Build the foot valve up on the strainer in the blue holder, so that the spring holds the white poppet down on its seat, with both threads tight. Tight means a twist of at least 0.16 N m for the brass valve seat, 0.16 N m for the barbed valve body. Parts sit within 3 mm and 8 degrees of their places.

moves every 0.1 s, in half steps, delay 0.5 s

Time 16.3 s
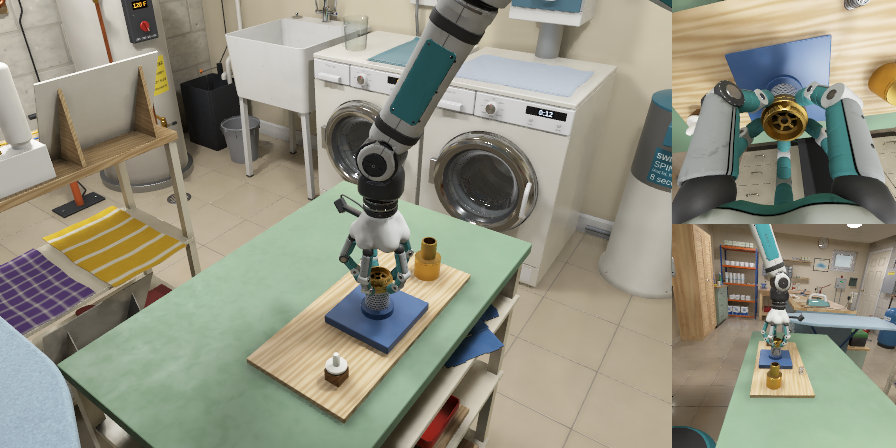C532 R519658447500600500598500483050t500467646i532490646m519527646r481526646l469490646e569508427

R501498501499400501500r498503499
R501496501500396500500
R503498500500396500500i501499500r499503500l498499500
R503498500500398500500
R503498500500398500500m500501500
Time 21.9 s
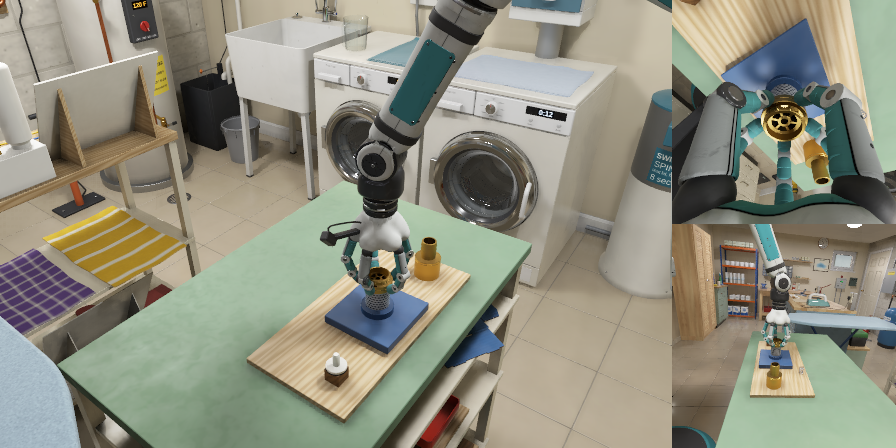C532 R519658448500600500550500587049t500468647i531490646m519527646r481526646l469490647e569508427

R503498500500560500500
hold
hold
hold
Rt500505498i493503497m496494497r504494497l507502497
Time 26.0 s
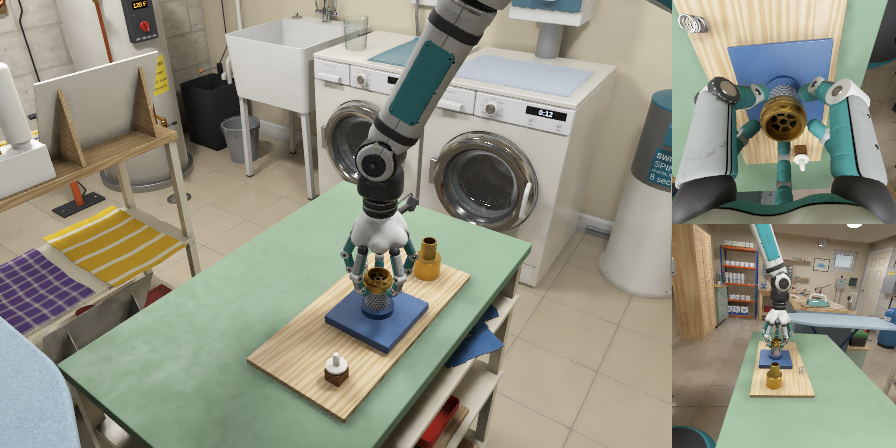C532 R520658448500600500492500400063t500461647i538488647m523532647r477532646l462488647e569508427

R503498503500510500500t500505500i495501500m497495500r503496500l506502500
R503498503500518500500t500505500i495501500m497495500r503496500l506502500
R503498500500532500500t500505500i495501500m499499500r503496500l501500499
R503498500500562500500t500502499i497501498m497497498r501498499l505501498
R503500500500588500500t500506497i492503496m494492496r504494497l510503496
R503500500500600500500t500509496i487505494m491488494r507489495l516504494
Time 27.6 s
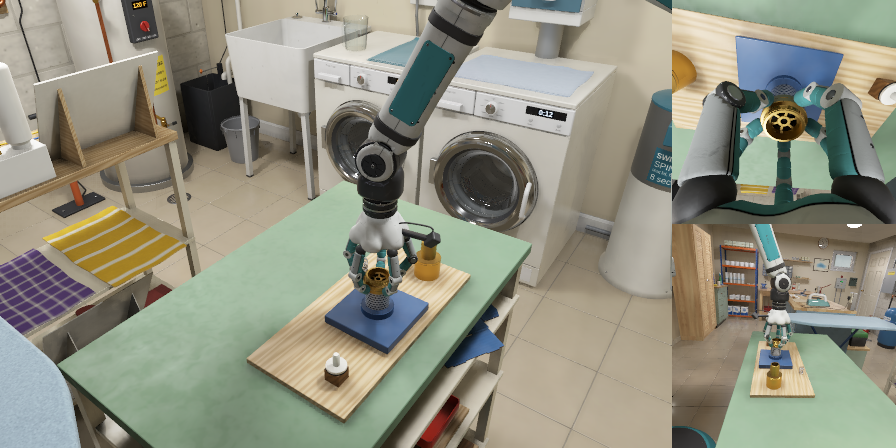C532 R520658448500600500400500496049t500468646i531490646m519526647r481526646l469490647e569508427

R503498500500602500500
R503498500500602500500
R503498500500602500500
R503498500500602500500
R503498500500602500500
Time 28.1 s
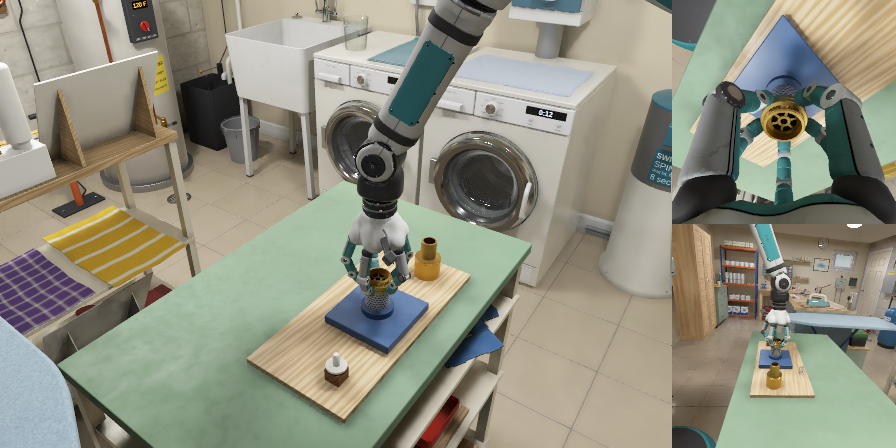C532 R520658448500600500440500580049t500468646i531490646m519526647r481526646l469491647e569508428

R503498500500602500500
R503498500500602500500
R503498500500602500500
R503498500500602500500
R503498500500602500500
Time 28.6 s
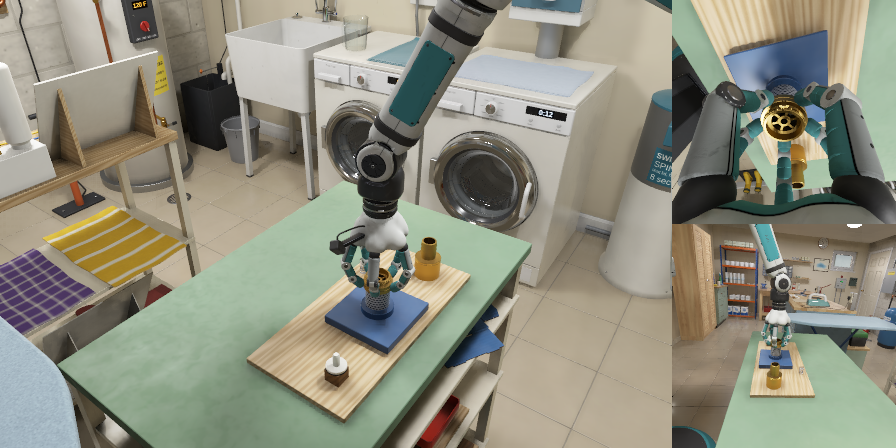C532 R519658448500600500532500595049t500468646i531490646m519526647r481526646l469491647e569508428

R503498500500596500500r507489495l516502494
R503498500500560500500
hold
hold
hold
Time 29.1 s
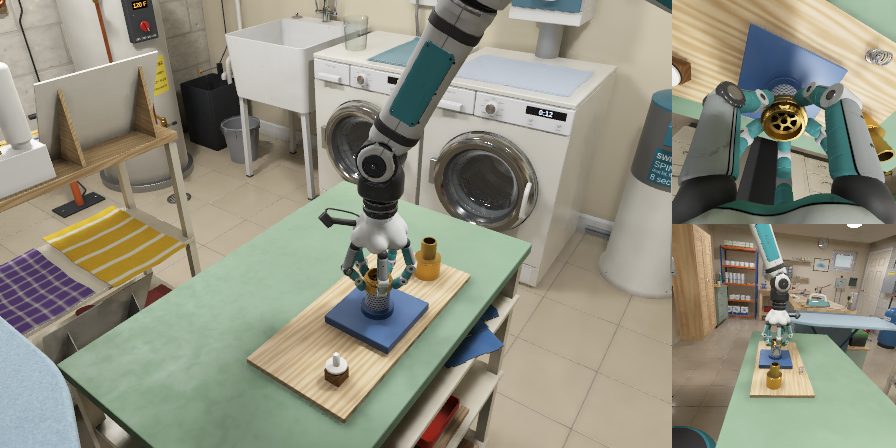C532 R519658448500600500596500528049t500468646i531490646m519526647r481526646l469491647e569508427

Rt500505498i493503497m496494497r504495497l508502497
Rt500501500i499500500m500499500r501500500l500501500
R503498500499498501500t500499500i501500500m500501500r500501500l499500500
R503498500499494501500
R503498500500486500500t500499500m500501500r499500500l499499500
R503500500500474500500t500499500i501499500m501501500r499501500
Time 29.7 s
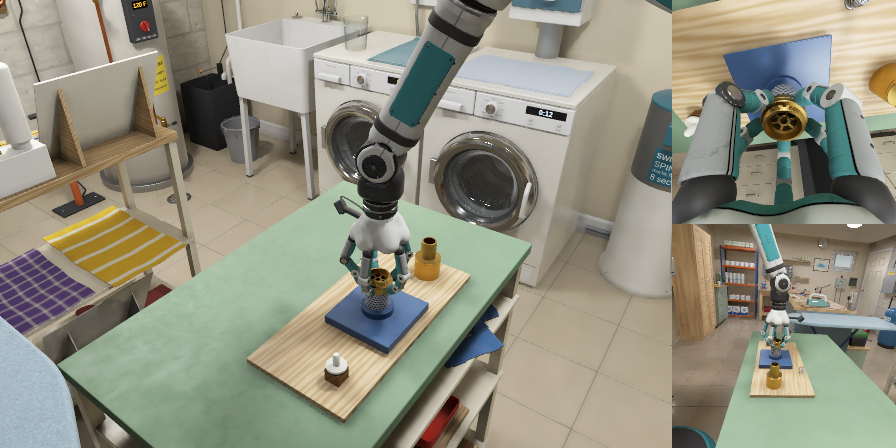C532 R519658448500600501598500482049t500468646i531490647m519526647r481526646l469490647e569508427

R501500501500442500500t500495500i505498500m504504500r497504500l495498500
R503498503500412500500t500494500i506497500r497505500
R503496500500400500500t500496499i504499499
R503498500500398500500t500499500i501500500
R503498500500396500500
R501498501500396500500l500500499
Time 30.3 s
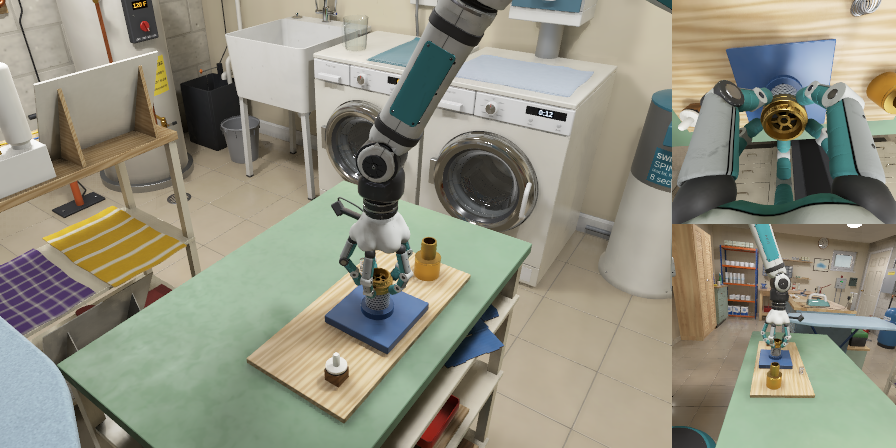C532 R520658447500600500600500494053t500465647i533490647m520529647r480527646l467489647e569508427

R501498501500398500500
R503498500500398500500
R503498500500398500500
R501498501500396500500
R503498503500396500500
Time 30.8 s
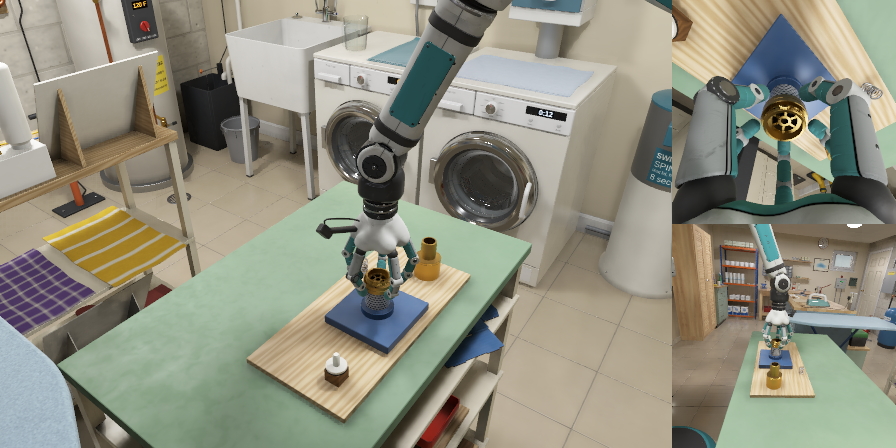C532 R520658447500600500566500575064t500460647i538488647m524532647r477532646l462487647e569508427

R504498502500398500500
R503498500500398500500
R503498500500396500500
R503498500500396500500
R501498501500398500500
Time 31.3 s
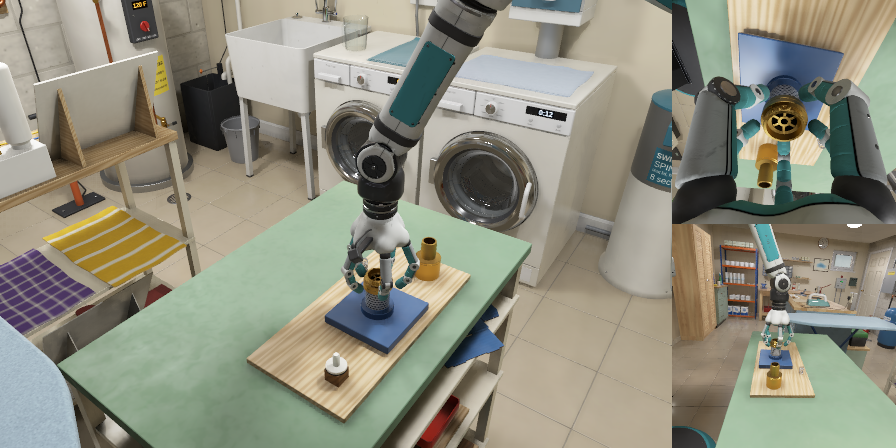C532 R519658447500600500475500597064t500460647i538488647m524532647r477532646l463488646e569508427

R501498501500398500500
R503498500500398500500
R503498500500398500500
R503498500500396500500
R503498500500396500500
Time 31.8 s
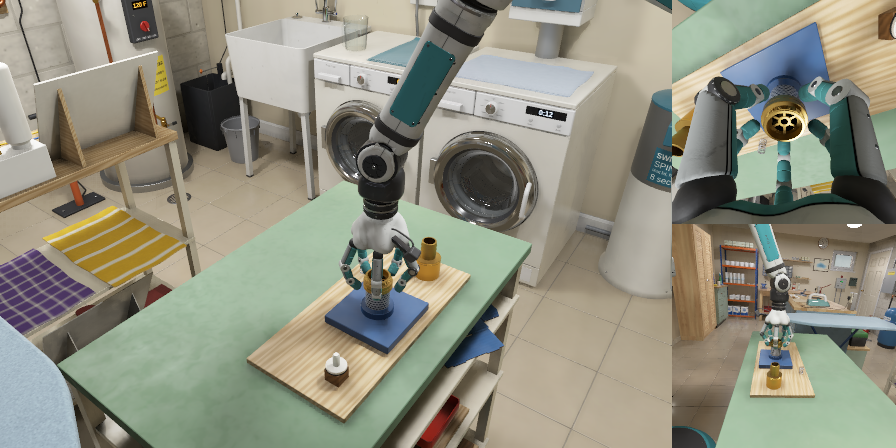C532 R520658448500600500409500542064t500460647i538488647m524532647r477532646l463488646e569508427

R501498501500398500500
R501498501500398500500
R503498500500404500500
R503498500501440501500
R503498500501478501500
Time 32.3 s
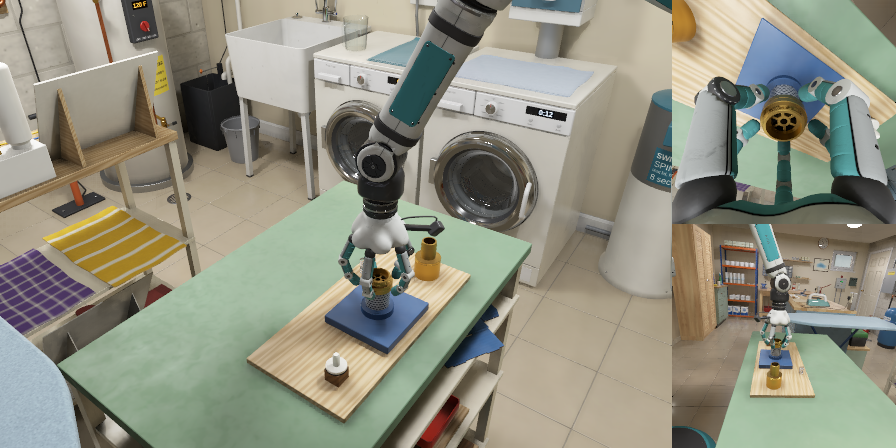C532 R520658447500600500419500441064t500460647i538488647m524532647r477532646l463488646e569508428

hold
hold
R503498503500504500500t500502500i498500500m498498500r501499500l501501500
R503498503500506500500t500506500i495501500m496495500r503496500l504502500
R503498500500506500500
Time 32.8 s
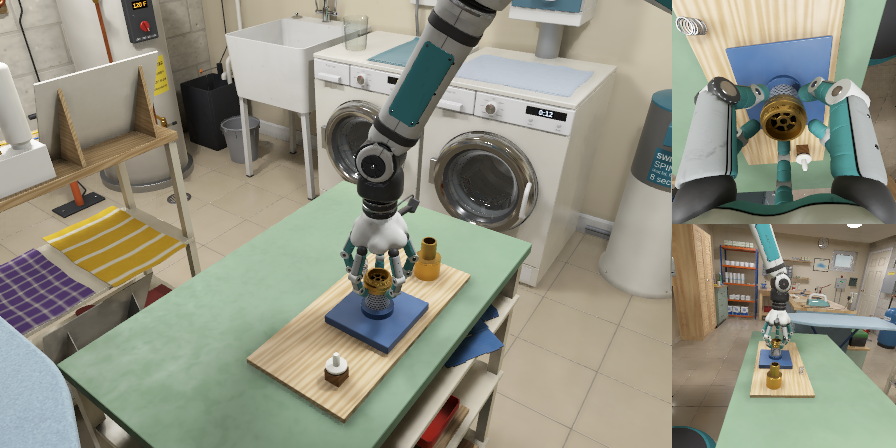C532 R519658447500600500490500400064t500460647i538488647m524532647r477532646l463488646e569508427

R503498500500510500500t500506500i495502500m497495500r503496500l504501500
R503498500499520501500t500505500i495502500m497495500r503496500l504501500
R501500501499532501500t500501499i495502499m499499499r503496500l504501500
R503500500500562500500t500502499i498501499m498498499r500499500l501500500
R503500500500592500500t500510496i488504495m491488494r507490495l511503496
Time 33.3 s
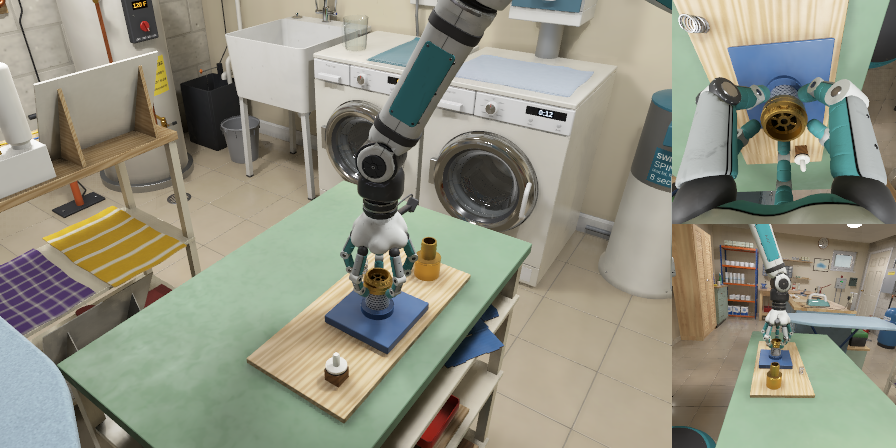C532 R520658448500600500490500400062t500462647i537488647m523531647r477532646l463488646e569508427

R503500500500604500500t500518492i477508489m484479488r513481489l522507490
R501498501500606500500t500523489i470510484m480474483r518476484l529509484
R501498501500606500500i472510484m481474483l528508485
R501498501499606501500i473509485
R501498501499606501500i473510485r517477486
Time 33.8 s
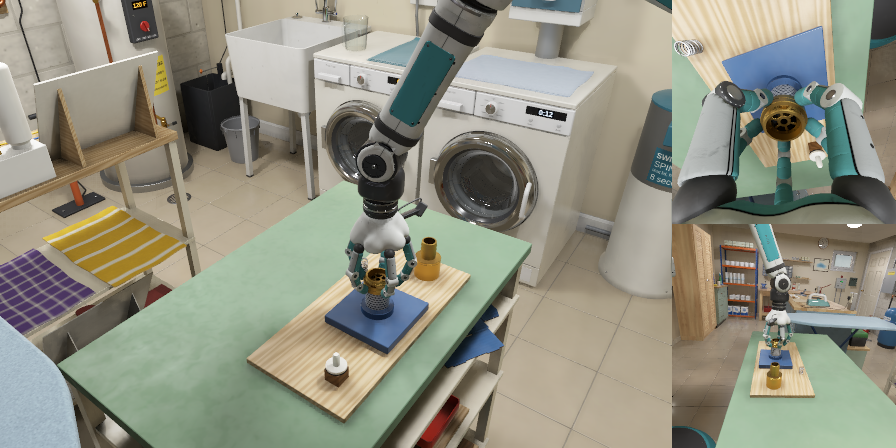C532 R520658448500600500461500408052t500467647i532490647m521527647r480527647l467490647e569508427

R501498501500606500500m483474484
R503498500500606500500
R504498502501608501500
R504498502501608501500
R503498500500606500500
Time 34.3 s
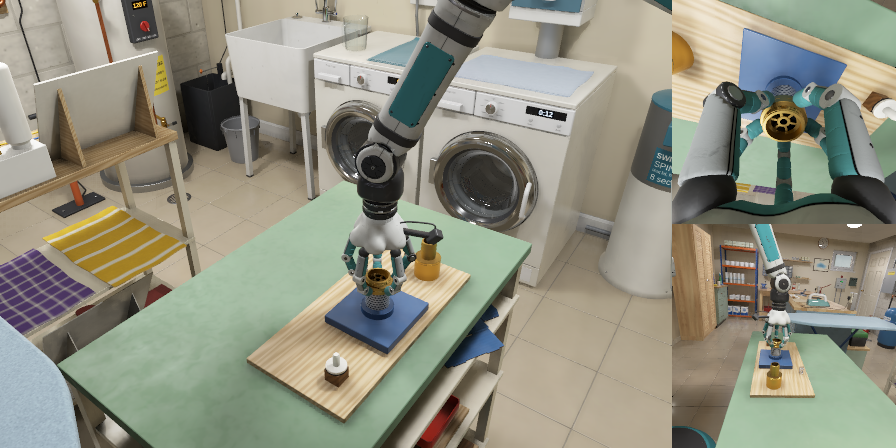C532 R520659447500600500404500472048t500469646i529490646m518526646r481526646l469491646e569509428

R504498502500606500500
R504498502500606500500
R503498500500606500500
R504498502500602500500i473511485r516477486l528506486
R504498502500582500500
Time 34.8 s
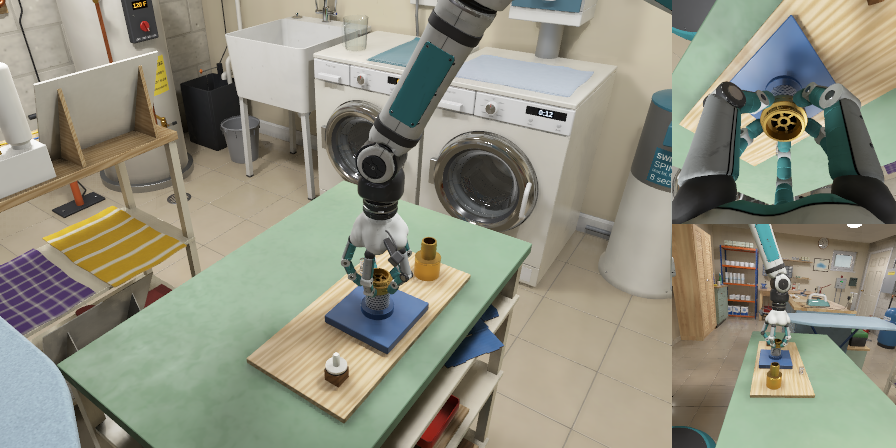C532 R519659447500600500433500574048t500469646i529490646m519526646r482526646l469491646e569508428

R503498500500558500500
R503498500500548500500
R503498500500548500500
R503498500499548499500
R503498500499546499500i473513484r514476486l528504485
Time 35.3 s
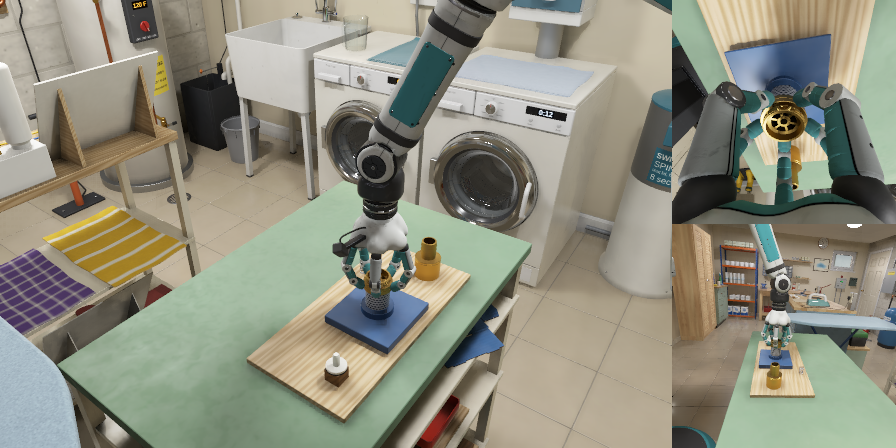C532 R519659448499600500525500597047t500469646i529490646m519526646r482526646l469491646e569509428

R503498500500548500500
R504498502501548499500t500521490i474517484m478477483r510473486l529499485
R504498502500548497500i476520485m475479484r507471486
R504498502499548499500i477524484m472482484r503469486l528497487
R506498503500540500500i479526485m470484484r501466486
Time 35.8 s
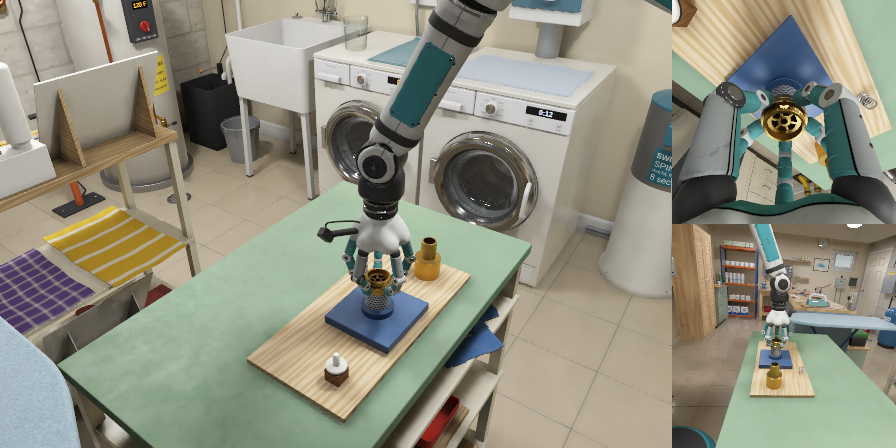C532 R519659448499600500568501573047t500469646i529488646m520525646r483527645l469492646e569509428

R506498500500528500500i482529485m469486484r499464485l530497486
R503498500500496500500m470488485r497463484l532495485
R503498497i480519486m470490486r496462484l533494484
hold
Ri480512488m473490487l534497484
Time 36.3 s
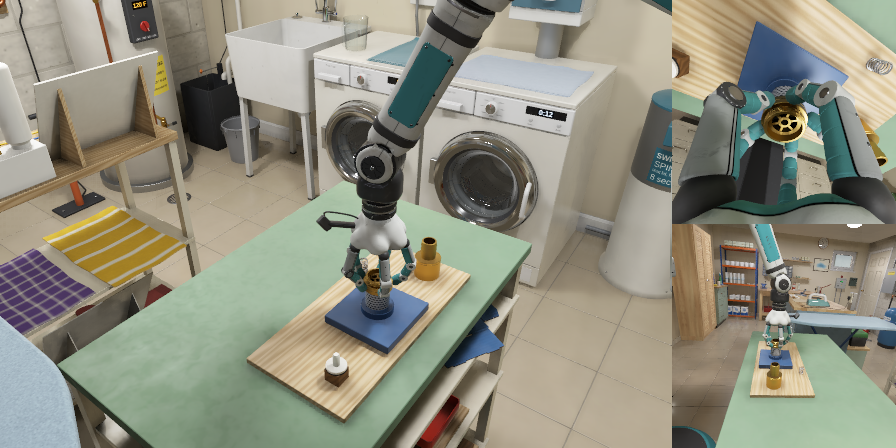C532 R519659448500600500591500540048t500470646i525482645m526519646r491532645l469493645e569509428

hold
R503498500500500500500
Rt501521490i480511488m473491487
hold
Rt501521490i481510489l535499483
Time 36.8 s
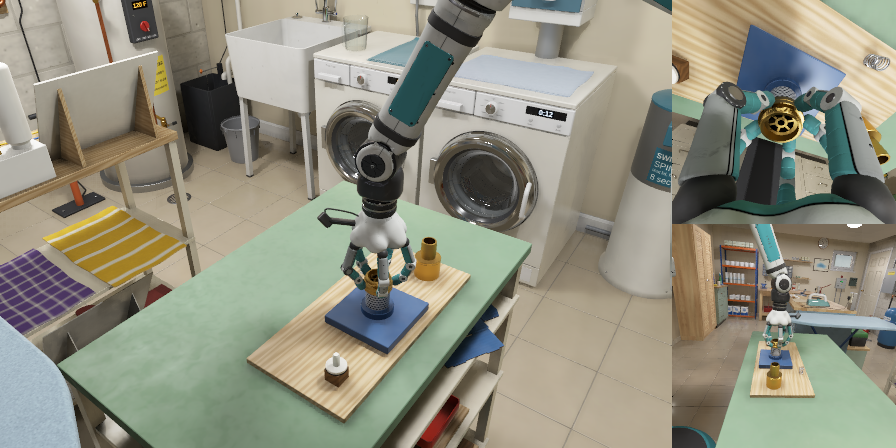C532 R519659448499600500592501539046t500469646i528495645m520520645r487530646l466491646e569509428

Rt501519492i484508491m482487489r506469485l531500486
R502498496500508500500t500508497i493504497m492495497r503487496l513501496
R502498493500510500500t500500499i500501500m501500500r500500501l500500501
R502498493t500499500i500501500r499500500l500499500
R503498494500504497500i500501500m499501500r497499500l499498500
R502498496499500499500t500499500i500501499r497499499
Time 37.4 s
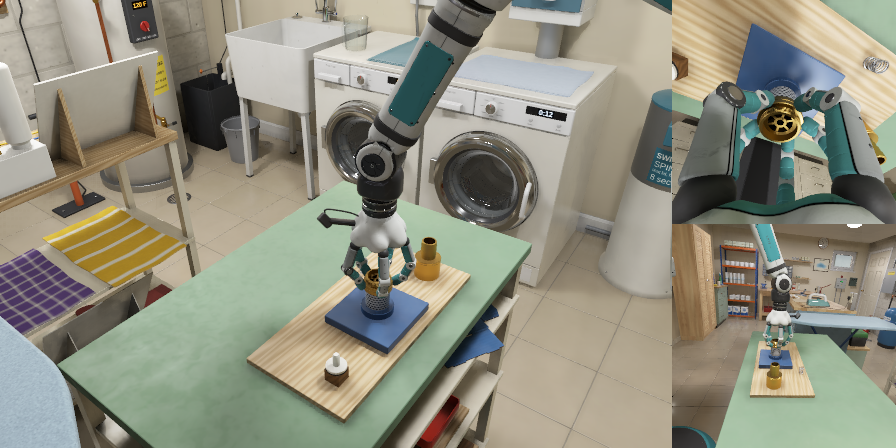C532 R519659449499600500591501542045t500469646i527495645m518522645r485529646l465489646e569509428

R503498497500498500500t500498500i501500499m498502499r497500499l498499500
R503492497500486500500t500494500i506497499m500507499r494502499l495498500
R503482497500472500500i508495500m501510500r493502500l496498500
R500468494500462500500t500496500i507495501m502510500r494500501l498499500
R496460487500456500500i504497501m502505501l501500500
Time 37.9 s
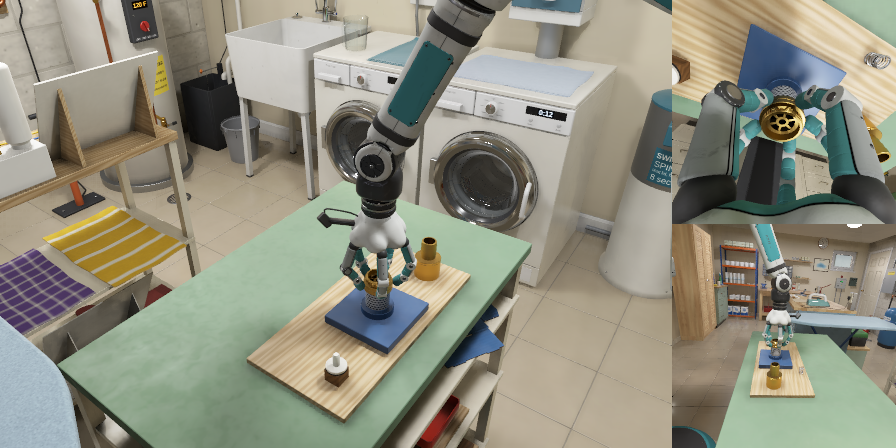C532 R519658448500600500592500539051t500467646i530494646m522523646r485533647l464489647e569509428

R485464467499452501500i501498501m501500500
R473476445499448501500r500499500l502500500
R464488427500444500500r500499500
R460498417500442500500m500499500
R460508414500442500500
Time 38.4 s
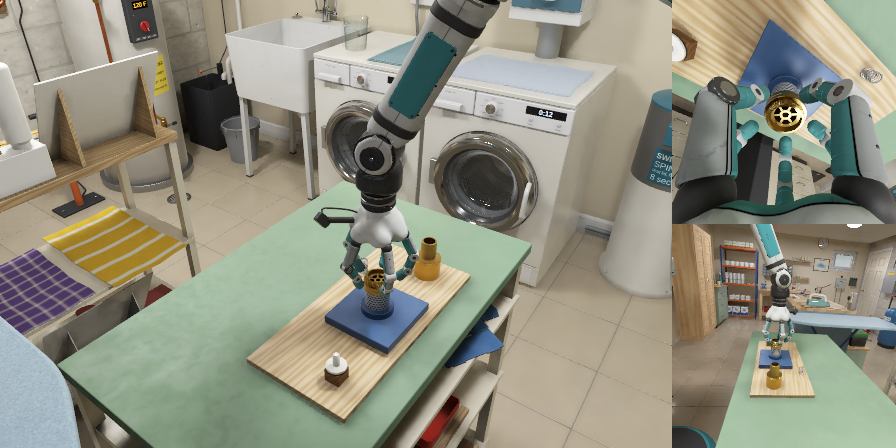C532 R519655447500600500584500555063t500461646i537489646m523532646r478534646l460487647e570506426

R460512414500442500500
R464520421499444501500
R468526428499446501500
R476532446499448501500
R484534466499452501500
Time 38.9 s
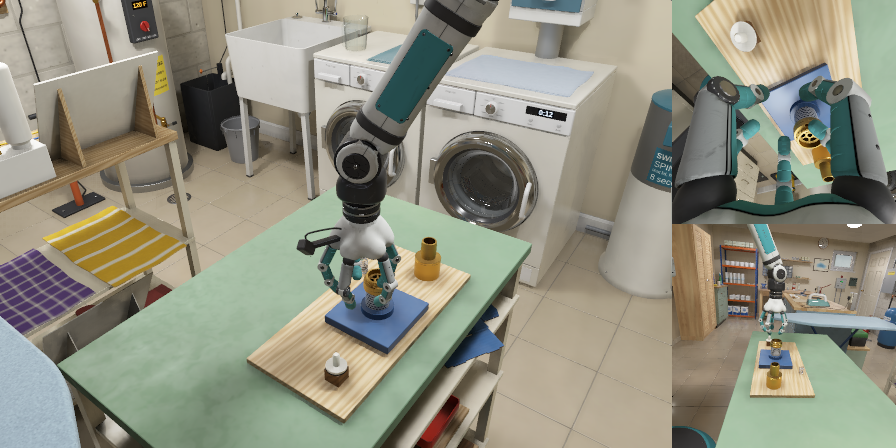C532 R510650428500600500541500591064t500460646i538488647m524532646r477533647l462488647e568504416

R493528484500458500500
R500518494500464500500
R501508499499478501500
R503502500499492501500
hold
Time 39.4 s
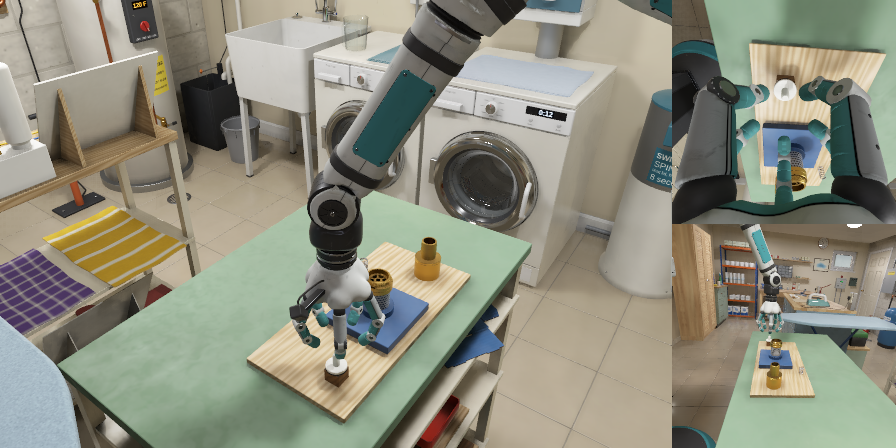C532 R501657409500600500490500600064t500460646i538488647m524532646r477532647l462488647e562511405

hold
R501498501t500501500i499500500r500499500l501500500
Rt500504500i496501500m498497500r503496500l504502500
R503502503t500505500i495502500m497497500l505502500
R503504503t500505500r503496500
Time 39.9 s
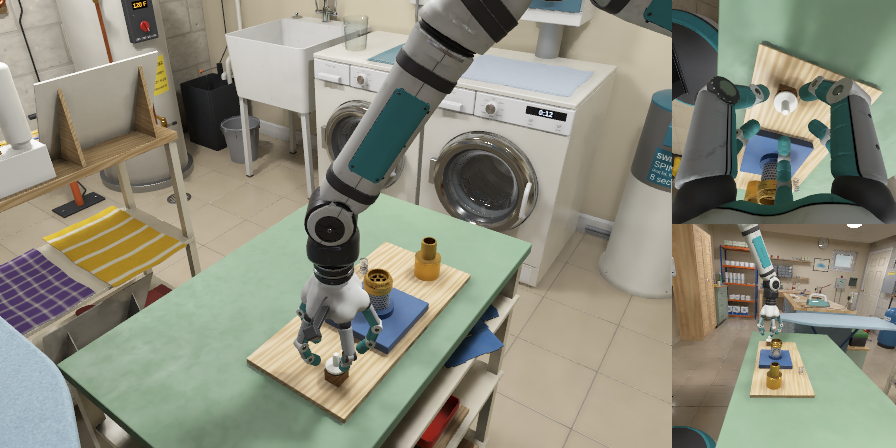C532 R500661408500600500469500595064t500460646i538488647m524532646r477532647l462488647e560515404

R503506503t500505500i495502500m497497500r503496500l505501500
R503506503t500504500i495501500m498497500r503496500l505501500
R503508503t500504500i495501500m498497500r503496500l505501500
R501510504t500504500i495501500m498497500r503496500l505502500
R503510503t500504500i495502500m498497500r503496500l505502500
R501510501t500504500i495502500m498497500r503496500l505502500
R501508501t500504500i495502500m498497500r503496500l505502500
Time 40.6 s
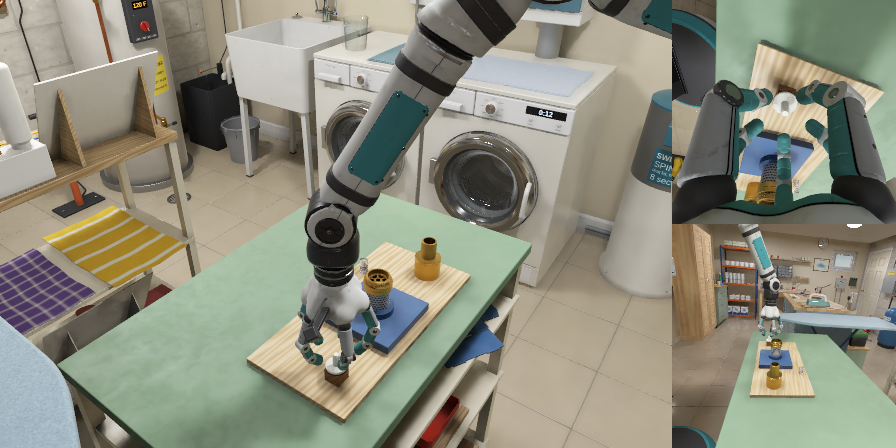C532 R500663408500600500469500595053t500467646i533489647m521529646r480528647l467489647e559516404

R501508501t500504500i495502500m498497500r503496500l505502500
R503508500t500504500i495502500m498497500r503496500l505502500
R503508500t500504500i495502500m498497500r503495500l505502500
R503506500t500504500i495502500m498497500r503495500l505502500
R503504500t500504501i495502500m498497501r503495500l505502500
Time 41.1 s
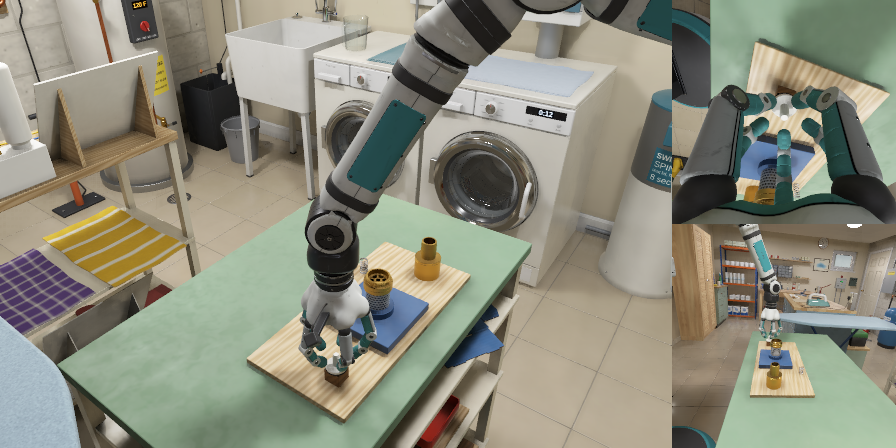C532 R500666409500600500469500595040t500473646i526491647m518525646r484522647l475492647e558519405

Rt500504500i495502499m498497500r504495499l506502499
Rt500505500i494502500m497496500r504495500l506502500
Rt500506500i495501500m497495500r504496500l505501500
Rt500505500i495501500m497496500r503496500l505501500
Rt500505500i499500499m497496500r501499499l501500499
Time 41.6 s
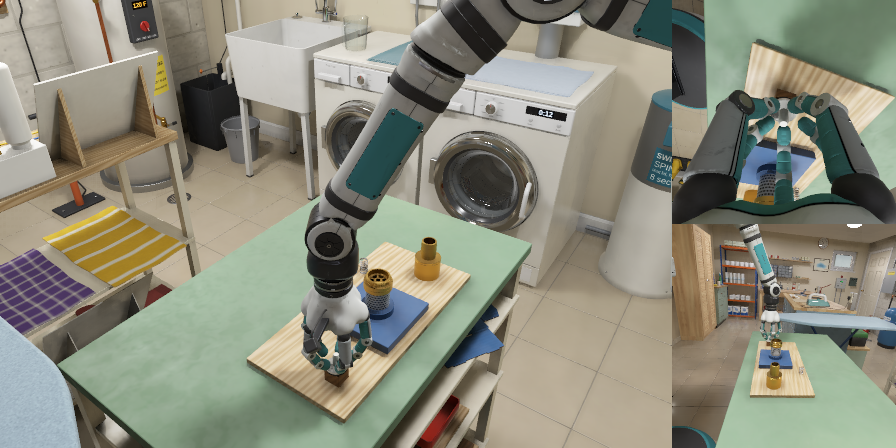C532 R500668409500600500469500595028t500479646i519494647m515521646r488516647l482494647e557521405

Rt500502500i499500499m497495500l501500499
R501500501t500501499m497496500
Rt500500499m496495499
Rm496495499
R504498502500498500500t500503498i497501498m498498498r502497498l503501498
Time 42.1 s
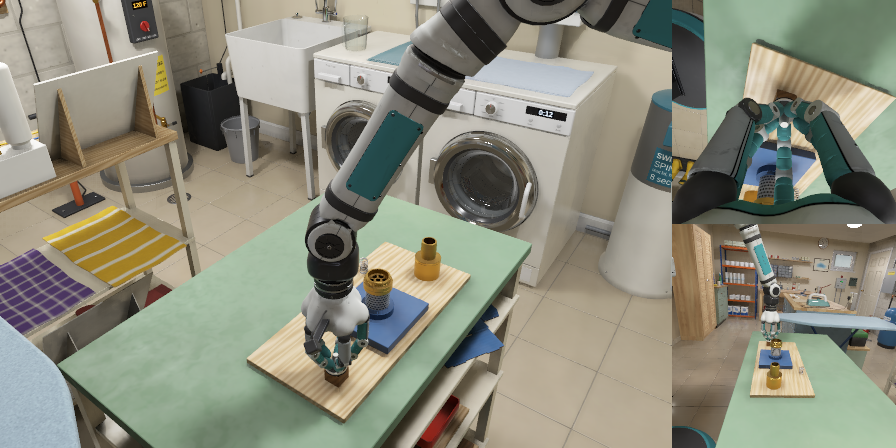C532 R500669409500600500469500595015t500486647i513496647m512516647r493511648l488496647e557521405

Rt500507497i492503496m496495496r505493496l508503496
R503498500500498500500
R503494500500496500500
R503486500500492500500t500505497i494501496r504494496l507502496
R501476501500490500500
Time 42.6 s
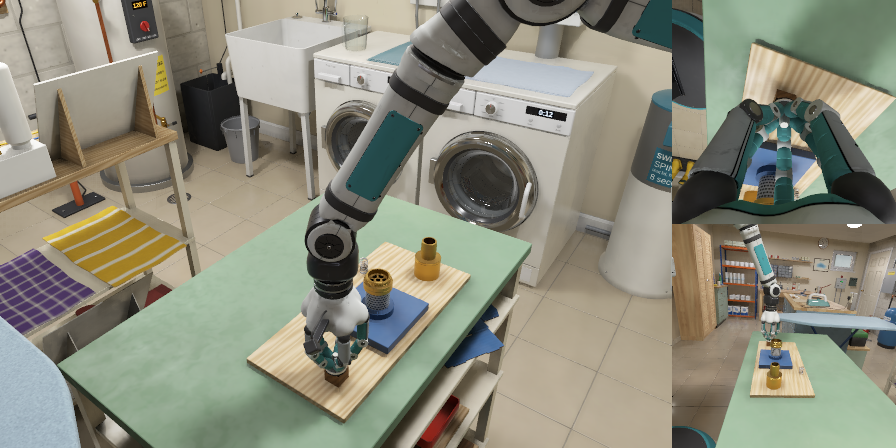C532 R500669409500600500469500595010t500487647i513496647m508510647r492511647l488496647e557521405

R503456503500486500500
R507438507500482500500
R515426527500480500500
R526424547500480500500
R536430565500480500500
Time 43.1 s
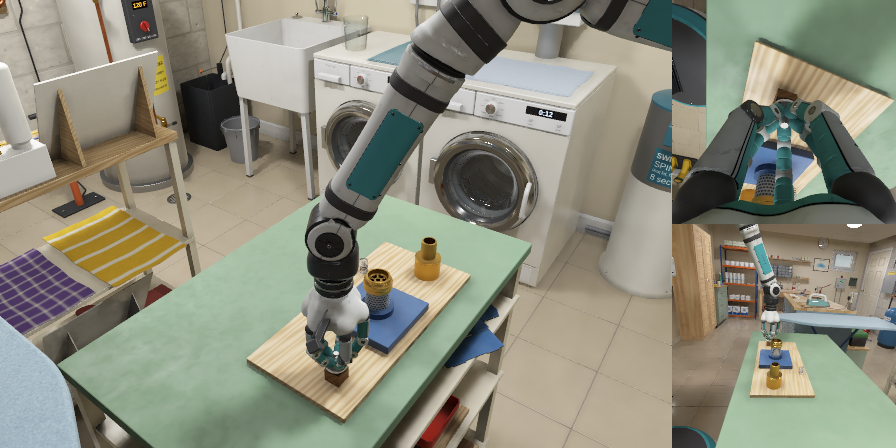C532 R500668409500600500466500594009t500488647i512497647m508511647r493510647l489497647e557521405

R543442575500478500500i493502497m496494496r505494496l507502496
R546456583499478499500i492502497m496493496r505493496l508502496
R546466586499478499500t500506497i492502496
R546478583500478500500
R544488579501478499500
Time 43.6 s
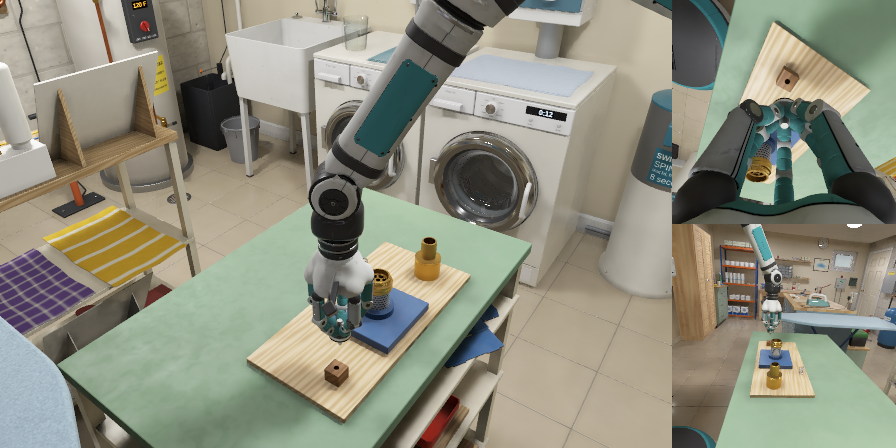C532 R503652415500600500450500587009t500488646i512496646m508510647r493510647l489497647e564507407

R538502563501480499500
R526514545500482500500
R513520523500484500500
R505516509503488500500
R503508500
